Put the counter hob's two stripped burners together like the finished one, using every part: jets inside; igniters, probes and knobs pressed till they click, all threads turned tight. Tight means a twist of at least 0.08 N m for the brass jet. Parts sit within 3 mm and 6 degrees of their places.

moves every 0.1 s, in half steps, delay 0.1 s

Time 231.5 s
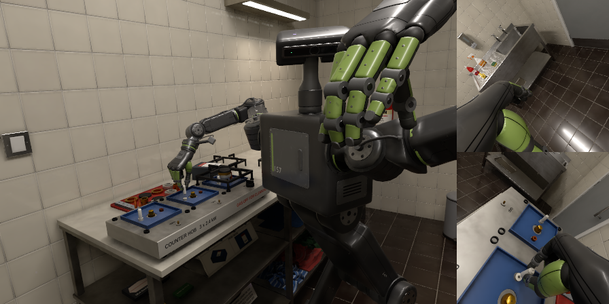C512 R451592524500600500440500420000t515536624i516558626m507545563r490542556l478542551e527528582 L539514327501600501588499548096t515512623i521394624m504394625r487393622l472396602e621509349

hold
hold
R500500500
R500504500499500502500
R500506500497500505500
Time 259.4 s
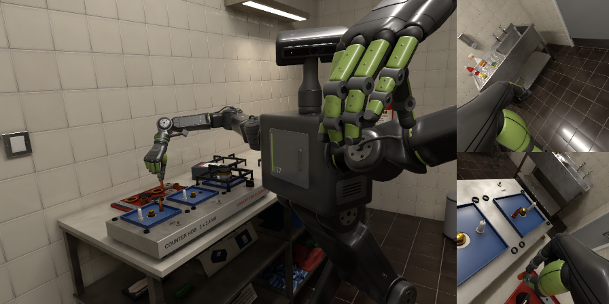C512 R428587545500600500473500404000t515537624i517553626m507545562r490542556l478542551e504536580 L539514327501600501588499548096t515512623i521394624m504394625r487393622l472396602e621509349

R609488489499468497500
R609490489499468497500
R599498490499468497500
R582508491498472499500
R555518492498480499500
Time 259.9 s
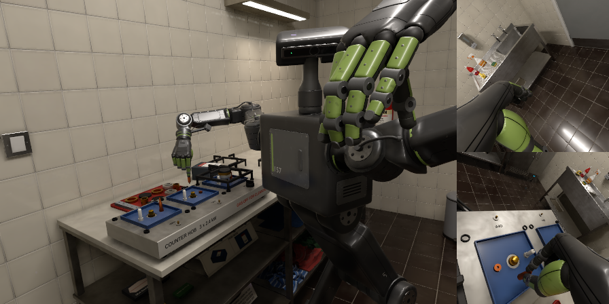C512 R457584542500600500503500400000t515537624i517553626m507545562r490542556l478542551e524532582 L539514327501600501588499548096t515512623i521394624m504394625r487393622l472396602e621509349

R529524495499488497500
R512520496
R503510499
hold
R498500499
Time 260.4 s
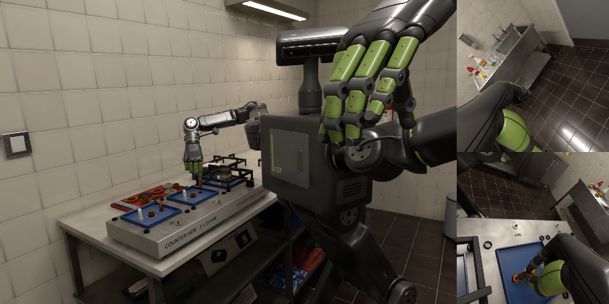C512 R465589541501600500513500401000t515537624i517553626m507545562r490542556l478542551e529532582 L539514327501600501588499548096t515512623i521394624m504394625r487393622l472396602e621509349

hold
hold
R498504499497500501500
R498508499494500501500t503510497i501490496r500501499
R498508499494500501500
R498506499496500500500
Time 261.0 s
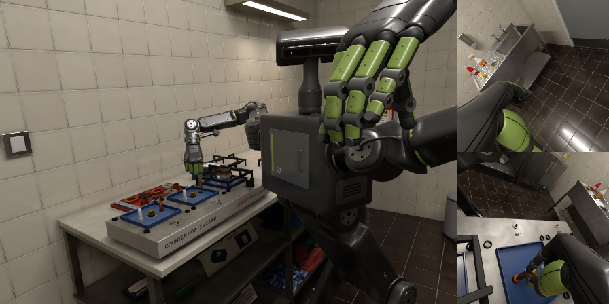C512 R465590541500600497513497401000t516537624i517553626m507545562r490543556l478542551e529533582 L539514327501600501588499548096t515512623i521394624m504394625r487393622l472396602e621509349

R498506499
R498506499
R498508499
R498508499
R498506499
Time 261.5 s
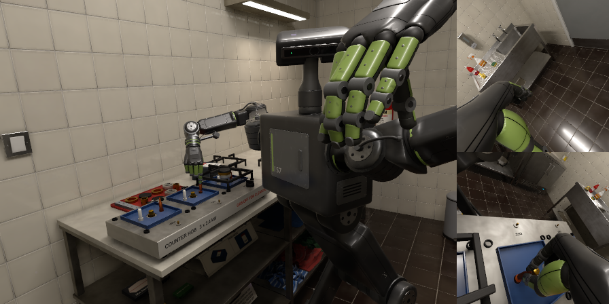C512 R465592541500600496513496401000t517537624i516553626m507545562r490543556l478542551e529533583 L539514327501600501588499548096t515512623i521394624m504394625r487393622l472396602e621509349

hold
R498498499
hold
Rt500510497
hold
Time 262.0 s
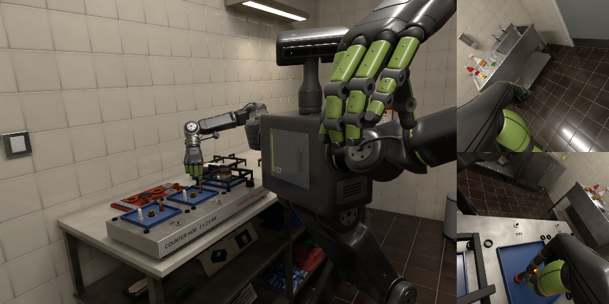C512 R465592541500600496513496401000t517537624i516553626m507545562r490543556l478542551e529533583 L539514327501600501588499547096t515512623i521394624m504394625r487393622l472396602e621509349

R498500499
hold
hold
R496496500
R496492500
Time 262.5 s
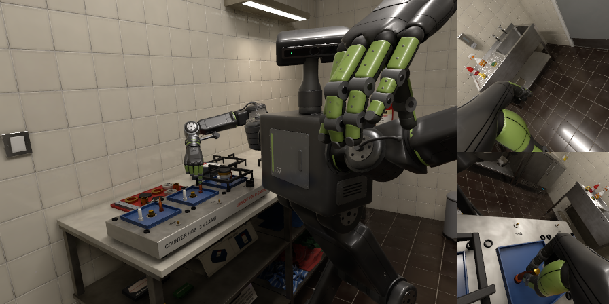C512 R465592541500600496513496401000t516537624i516553626m507545562r490543556l478542551e529533583 L539514327501600501588499548096t515512623i521394624m504394625r487393622l472396602e621509349

hold
hold
hold
hold
hold
R498500499
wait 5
R498502499
R498504499
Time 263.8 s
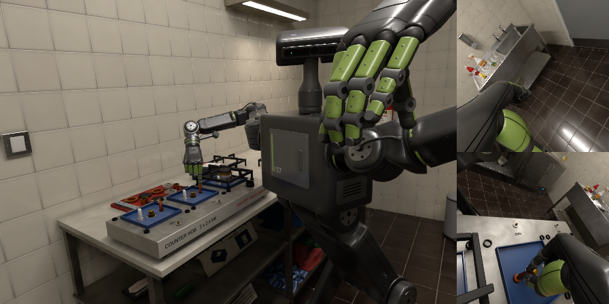C512 R465591541500600496513496401000t516537624i516553626m507545562r490543556l478542551e529533583 L539514327501600501588499548096t515512623i521394624m504394625r487393622l472396602e621509349

R498506499
R498508499
hold
R498498499
hold
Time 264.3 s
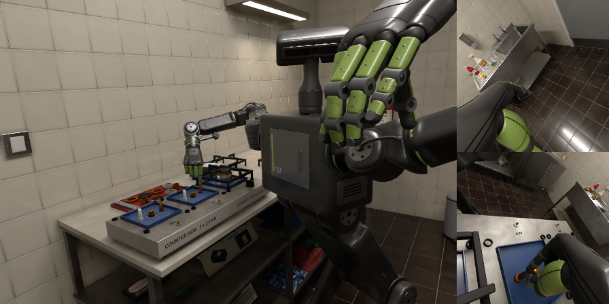C512 R465592541500600496513496401000t516537624i516553626m507545562r490543556l478542551e528533583 L539514327501600501588499548096t515512623i521394624m504394625r487393622l472396602e621509349

hold
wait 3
R497502501
R497506501t500510497
R497508501
R497510501
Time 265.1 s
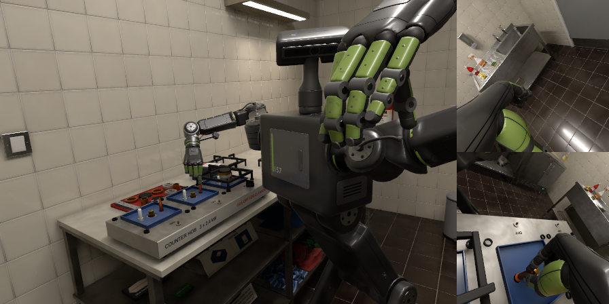C512 R465593541500600496513496401000t515537624i516553626m507545562r490543556l478542551e528533583 L539514327501600501588499548096t515512623i521394624m504394625r487393622l472396602e621509349

R497510501
R497510501
R499510502
R499512502
hold
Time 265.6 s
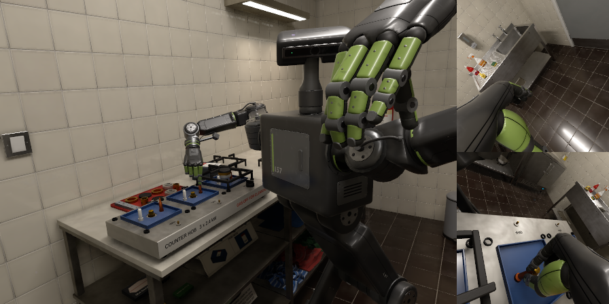C512 R465593541500600496513496401000t515537624i516553625m507545562r490543556l478542551e528533583 L540514327501600501588499548096t515512623i521394624m504394625r487393622l472396602e621509349

R497512501
hold
hold
hold
hold
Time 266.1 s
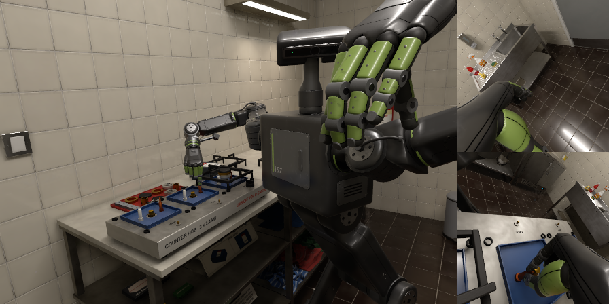C512 R465593541500600496513496401000t515537624i516553625m507545562r490543556l478542551e528533583 L540514327501600501588499547096t515512623i521394624m504394625r487393622l472396602e620509349

R501516503
R501518503
R500520504
R498520503
R498520503
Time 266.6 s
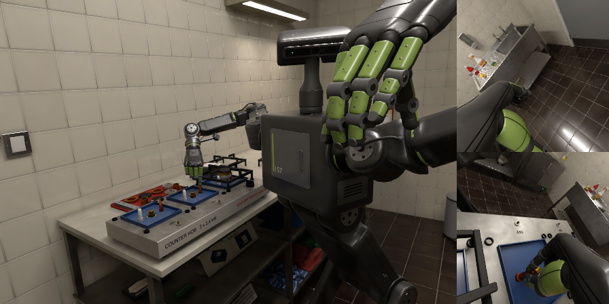C512 R465594541500600496513496401000t515537624i516553625m507545562r490543556l478542551e528534583 L540514326501600501588499548096t515512623i521394624m504394625r487393622l472396602e620509349

R498518503
R497520505
R497520505
R497522505
hold
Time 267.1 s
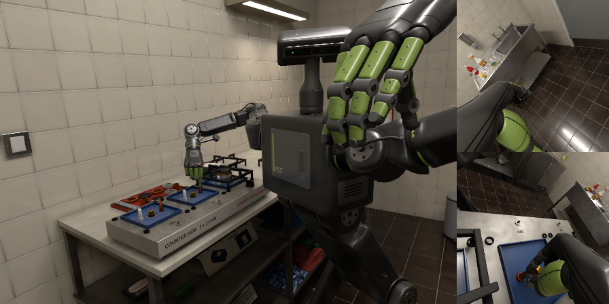C512 R465595541500600496513496401000t514537624i516553625m507545562r490543556l478542551e528534583 L540514326500600501588499548096t515512623i521394624m504394625r487393622l472396602e620509349

Rt501506498i501492497m500500501
Rm500499502r500500501l500500501
hold
Rm500499502r500499502l500499502
hold
R500522504
R501520503
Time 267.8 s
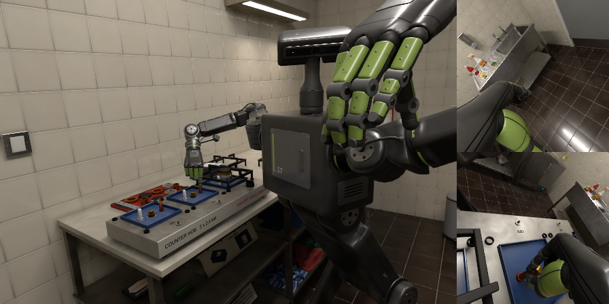C512 R465595541500600496513496401000t514537624i516553625m507544565r490542558l478541553e528534583 L540514326501600501588499548096t515512623i521394624m504394625r487393622l472396602e620509349

R500512500
R500502500
R501496498
R501492498t501508498m500500501r500500501
R501492498t502510497i502490497m500501500r500501500
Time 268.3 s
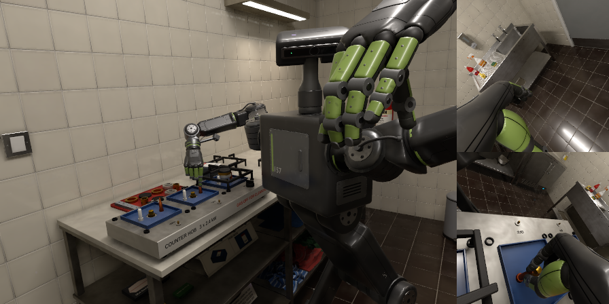C512 R465594541500600496513496401000t514536624i516553625m507544565r490542558l478541553e529533583 L539514327501600501588499548096t515512623i521394624m504394625r487393622l472396602e621509349

hold
Rt502510497i502489496m500501498r500501498l501501498
hold
R499498497
hold
hold
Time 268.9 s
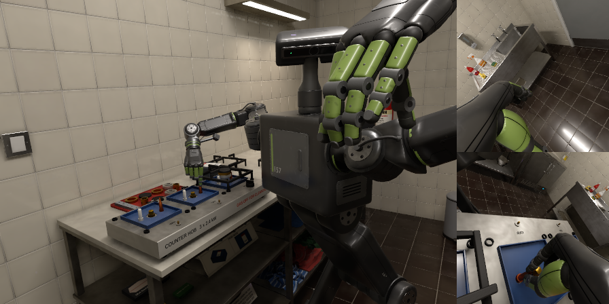C512 R465594541500600496513496401000t515536624i517552625m507545564r490543557l479542551e529533583 L539514327501600501588499548096t515512623i521394624m504394625r487393622l472396602e621509349

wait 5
Ri501491497m500500499r499501499
Rt501505499i501496499
Rt500499500i501500500m500500501r500499500
Rt500498500i500502500m500500501r501499501
Rt500496500i499504500
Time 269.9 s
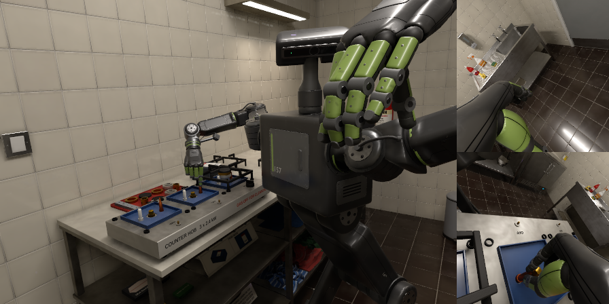C512 R465594541500600496513496401000t514534625i517553626m507545564r490542557l479542551e529533583 L539514327501600501588499548096t515512623i521394624m504394625r487393622l472396602e621509349

R498500499t500491499i498513499m500499503r500499502l500499502
Rt501492500i499511500m500500502r500499504l500499503
Rt501497500i499508500m500498505l501497504
Rm500500503l500499505
R498498499t500502500r500498504
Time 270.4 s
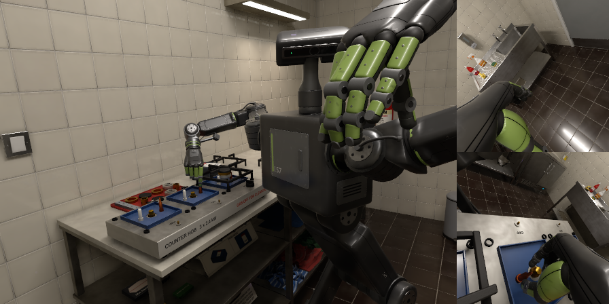C512 R465594541500600496513496401012t515527624i515565626m507544569r491541561l479539556e529533583 L539514327501600501588499548096t515512623i521394624m504394625r487393622l472396602e621509349

R498496499m499500502l500500503
R500496500
R500496500m500500502r499500502l500500501
R498488499m500500502l500500501
R498474499m500500502
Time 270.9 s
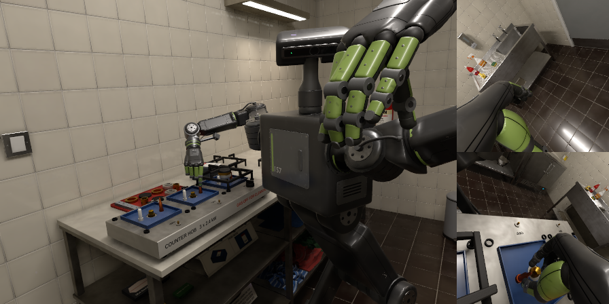C512 R466593541500600496513496401011t515528624i515565626m506544571r490539565l478539559e529533583 L539514327501600501588499548096t515512623i521394624m504394625r487393622l472396602e621509349

R498458499m500500502r500501501
R498448499m500500502
R498452499m500500502
R498464499
R498480499
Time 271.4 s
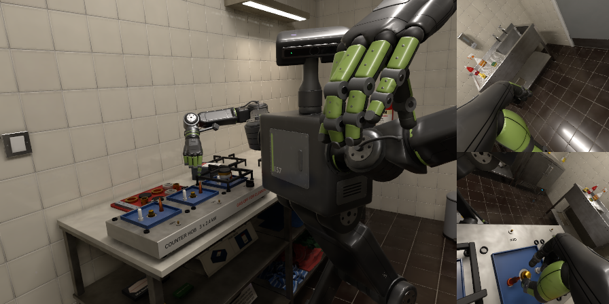C512 R466582541500600496513496401011t515528624i515565626m506543574r490540566l478539559e530532582 L539514327501600501588499548096t515512623i521394624m504394625r487393622l472396602e621509349

R498492499
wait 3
R498498499t500495501i500507501m500500505
Rt500482502i501519502m499505523
Rt500469501i504531501m498528544
Rt500466498i508531498m498554543
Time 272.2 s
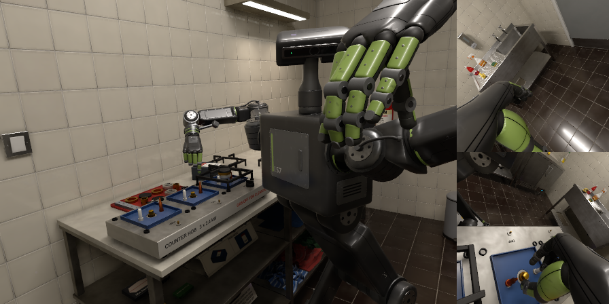C512 R466580541500600496513496401029t515517626i516579628m506545590r490540566l478539559e530532582 L539514327501600501588499548096t515512623i521394624m504394625r487393622l472396602e621509349

Rt500476496i506521496m500551526
Ri504509497m503534506
Rt500496499i502504499m502516500
hold
hold
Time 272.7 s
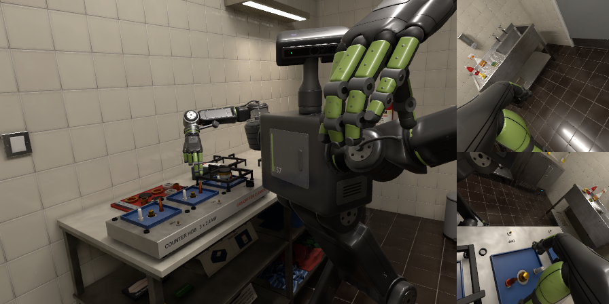C512 R466580541500600496513496401096t515488623i523603625m506604626r490540566l478539559e530532582 L539514327501600501588499548096t515512623i521394624m504394625r487393622l472396602e621509349

hold
R487502501500506500500t500509502i500490501m500491500
R477506507500514500500t500511502i500488501m500488500
R465510511500524500500t500514501i500489500m500489500
R455512514502530501500t500510500i500491500m500489500
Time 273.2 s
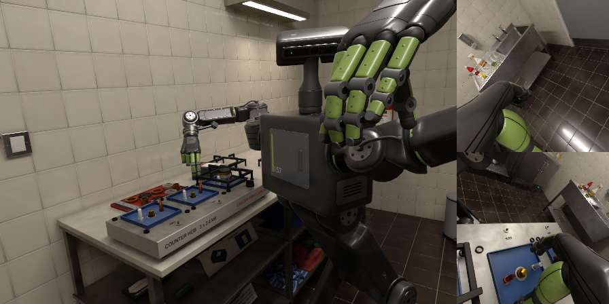C512 R463581542500600496506496400083t515497625i524594626m506596626r490540566l478539559e529532582 L539514327501600501588499548096t515512623i521394624m504394625r487393622l472396602e621509349

R448514514503534499500t500509500i500490500m500488500
R445516515503536499500t500509500i500489500m500488500
R445518515502536501500t500510500i500490500m500488500
R446520518502536501500t500508500i500494500m500495500
R444520517500536500500t500509500i500495500m500494500
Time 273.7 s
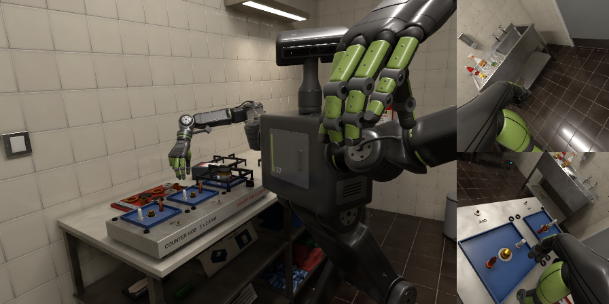C512 R447586547499600498471498404049t515514625i524578626m506578626r490540566l478539559e524531582 L539514327501600501588499548096t515512623i521394624m504394625r487393622l472396602e621509349

R444520517500538500500t500500499m500497499
R447520516502538501500t500505499i500494499m500493499r500500498l501500498
R447520516502538501500t500501500i500498500m500499500r500500501l501500500
R445520515502536501500t500506500i500497500m500498500r500500499
R444520517502536501500t500501500i500501500m500501500r500500501l500500501
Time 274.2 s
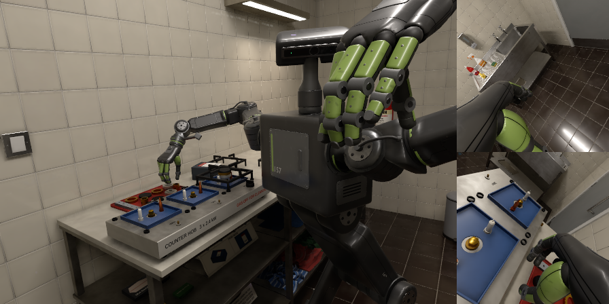C512 R434592551499600498443498418039t515519624i524573626m506573625r490540566l479539559e519531582 L539514327501600501588499548096t515512623i521394624m504394625r487393622l472396602e621509349

R444520517502538501500
R445520515500538500500
R445520515500536500500
R447520516503536499500
R447520516503538499500
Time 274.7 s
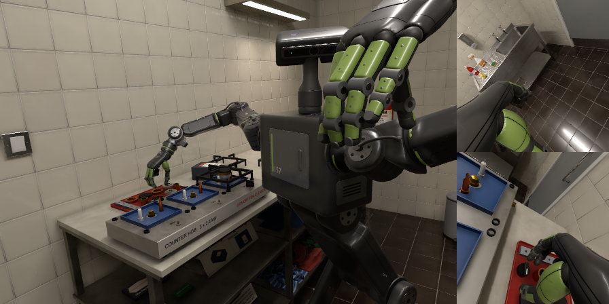C512 R418598556500600499417499445039t515520624i524573625m506574625r490540566l479539559e509531580 L539514327501600501588499548096t515512623i521394624m504394625r487393622l472396602e621509349

R445520515500538500500
R444518517500536500500
R447518516502536501500
R454518513502532501500
R462514511500528500500
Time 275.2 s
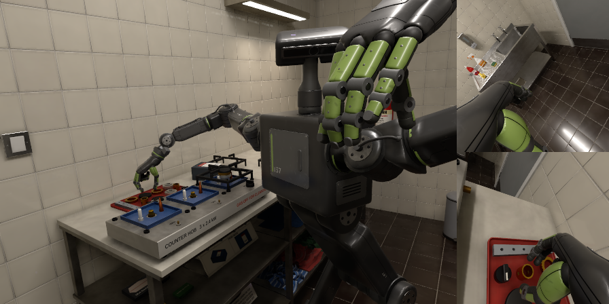C512 R404604561500600500403500475039t515520624i524574625m506574625r490540566l479539559e498533578 L539514327501600501588499548096t515512623i521394624m504394625r487393622l472396602e621509349

R471508508500520500500
R482506505502514501500
R492502502
hold
R500498500500500500500
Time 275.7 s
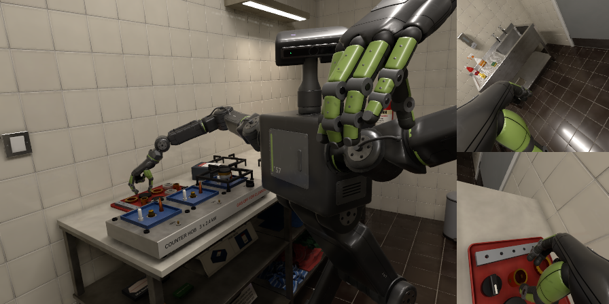C512 R400605562500600500401500486039t515520624i524574625m506574625r490540566l479539559e495535577 L539514327501600501588499548096t515512623i521394624m504394625r487393622l472396602e621509349

hold
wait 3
R501498498
R504496498
hold
R500498500
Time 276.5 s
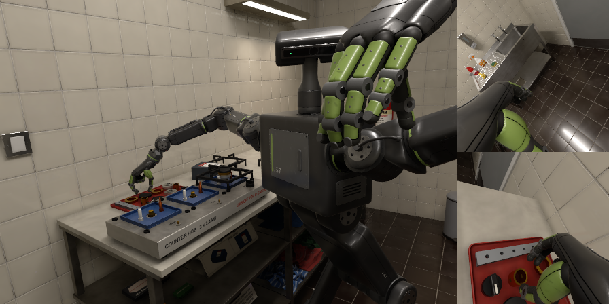C512 R400605562500600500401500486039t515520624i524574625m506574625r490540566l479539559e495534577 L539514327501600501588499548096t515512623i521394624m504394625r487393622l472396602e621509349

hold
hold
R501506498
R501516498
R503524499
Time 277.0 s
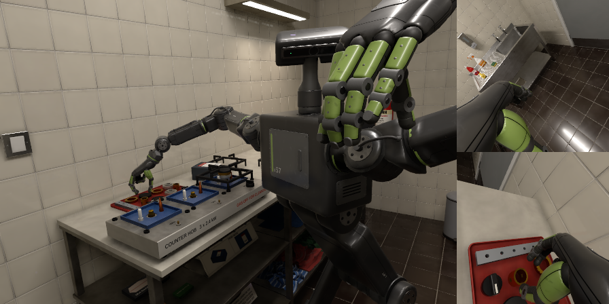C512 R400607562500600500401500486039t515520624i524574625m506574625r490540566l479539559e494535576 L539514327501600501588499548096t515512623i521394624m504394625r487393622l472396602e621509349

R502528501
R500530500
R501528498
R501522498
R501516498
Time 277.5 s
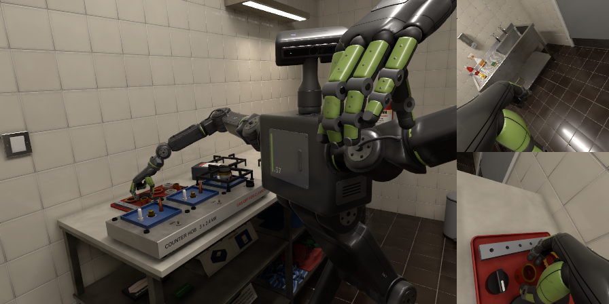C512 R400615562500600500401500486039t515520624i524574625m506574625r490540566l479539559e493536576 L539514327501600501588499548096t515512623i521394624m504394625r487393622l472396602e621509349

hold
R500500500
hold
hold
Rt500505500i500495500m500496500
hold
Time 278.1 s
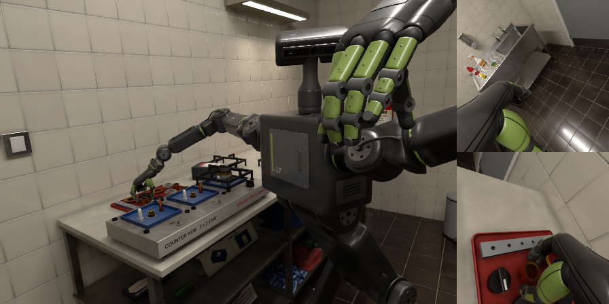C512 R400616562500600500401500486037t515520624i524573625m506573625r490540566l479539559e492537576 L539514327501600501588499548096t515512623i521394624m504394625r487393622l472396602e621509349

Ri500495500m500496500
Rt500504500i500495500m500496500
Rt500504500i500495500m500496500
Rt500501500i500497500m500496500
Rt500499500i500500499m500496500
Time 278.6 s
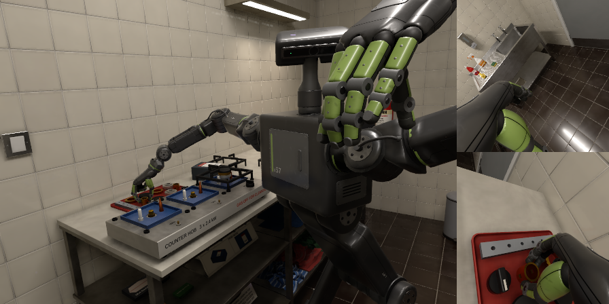C512 R400616562500600500401500486027t515524625i524566626m506566625r490540566l479539559e492537576 L539514327501600501588499548096t515512623i521394624m504394625r487393622l472396602e621509349

Rt500504499i500497499m500499500
Rt501512498i499494499m500498499r500500498l500500499
Rt501515497i499493499m500496498r500500497l501500497
hold
Ri499492498m500494498r500500497l501501497
Rr500500497
Rl500500498
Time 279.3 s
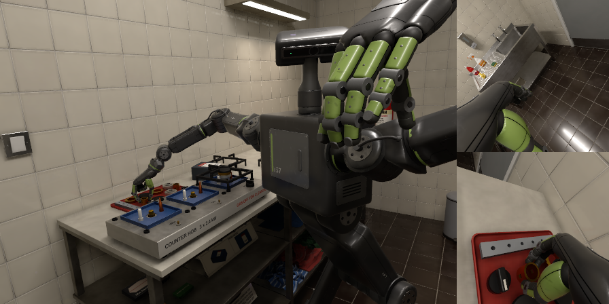C512 R400616562500600500401500486024t515526624i524565626m506566625r490540562l479540556e492537576 L539514327501600501588499548096t515512623i521394624m504394625r487393622l472396602e621509349

Rm500495498r500500497l500500498
R499496497
R499478497r500501497l500501498
R500456496
R507438485
R515430465t502514496r500501499l500501498
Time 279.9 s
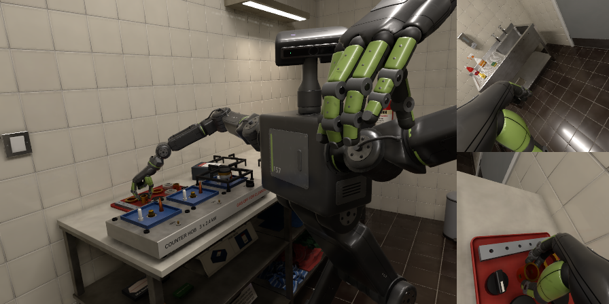C512 R400610562500600500401500486024t515526625i524565626m506566625r490541558l479541552e495534576 L539514327501600501588499548096t515512623i521394624m504394625r487393622l472396602e621509349

R524438437t502516496i498491498m500494498
R532450413t502517495i498490497m500493497r499501499
R537458402t502518495r499501499
R537460402
R537464402r500501499
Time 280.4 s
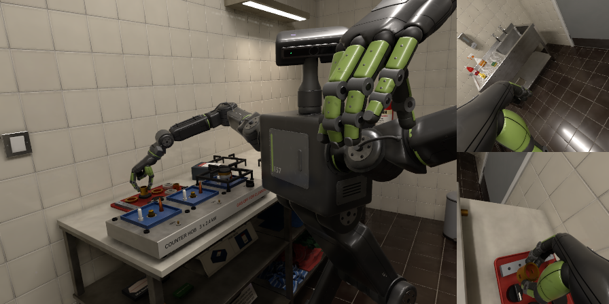C512 R407597545500600500401500486024t515527624i524565626m506565625r490542556l478542551e499530577 L539514327501600501588499548096t515512623i521394624m504394625r487393622l472396602e621509349

R532466402499500497500
R523466398
R516466397
R523466398
R534466403
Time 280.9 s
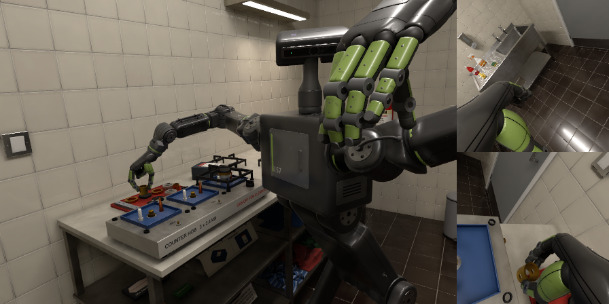C512 R415587515501600500401501486024t515527624i524565626m506565625r490543556l478542551e490537574 L539514327501600501588499548096t515512623i521394624m504394625r487393622l472396602e621509349

R546470406
R550482411
R540510433
R528536456
R513544480
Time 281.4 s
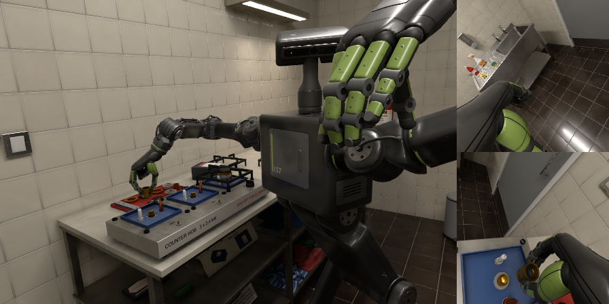C512 R426584494500600500401501486024t515527624i524565626m506565625r490543556l478542551e478546568 L539514327501600501588499548096t515512623i521394624m504394625r487393622l472396602e621509349

R504536493
R502518501
hold
hold
hold
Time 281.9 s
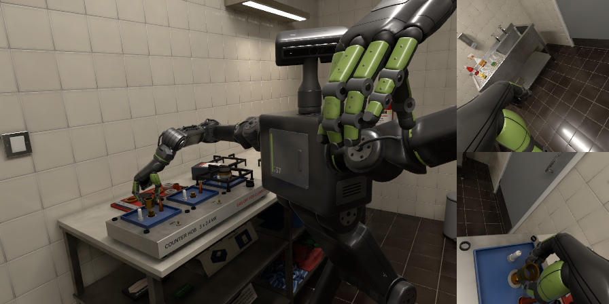C512 R427591492501600500401501486024t515527624i524565626m506565625r490543556l478542551e478547567 L539514327501600501588499548096t515512623i521394624m504394625r487393622l472396602e621509349

R499500502
R498500503
hold
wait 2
R502500501497500501500
R502504501494500501500
